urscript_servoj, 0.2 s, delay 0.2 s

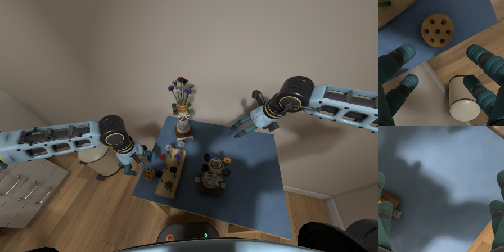R joints 119 74 -123 125 -98 66 -54, 453 -270 221, 30 8 -95, 26 -97 0, 112, tips 18 -65 131, 19 65 131, -19 64 131, -19 -65 131. L joints 85 57 -105 122 79 -72 18, 379 177 117, -1 -6 -100, -66 75 -4, 51, tips 19 33 132, 19 -34 131, -19 -34 131, -19 34 131. Torso joints 755. Base. Camera 130 -6 650, 63 -5 -78, -7 -100 0
servoj([2.0743, 1.2903, -2.1543, 2.1794, -1.7045, 1.1602, -0.9372]) # right
rq_move(0) # right
set_thumb([0.018, -0.065, 0.131]) # right
set_index([0.019, 0.065, 0.131]) # right
set_middle([-0.019, 0.064, 0.131]) # right
set_ring([-0.019, -0.065, 0.131]) # right
servoj([1.4841, 0.9893, -1.8354, 2.1356, 1.3767, -1.2650, 0.3184]) # left
rq_move(139) # left
set_thumb([0.019, 0.033, 0.132]) # left
set_index([0.019, -0.034, 0.131]) # left
set_middle([-0.019, -0.034, 0.131]) # left
set_ring([-0.019, 0.034, 0.131]) # left
set_torso([0.755])
set_base([0.000, 0.000, 0.0000])

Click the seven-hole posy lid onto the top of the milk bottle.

set_middle([-0.019, 0.065, 0.131]) # right
servoj([1.4608, 0.9018, -1.8726, 2.1323, 1.3062, -1.2769, 0.0814]) # left
rq_move(138) # left
set_thumb([0.019, 0.034, 0.132]) # left
set_base([0.000, 0.000, -0.0001])
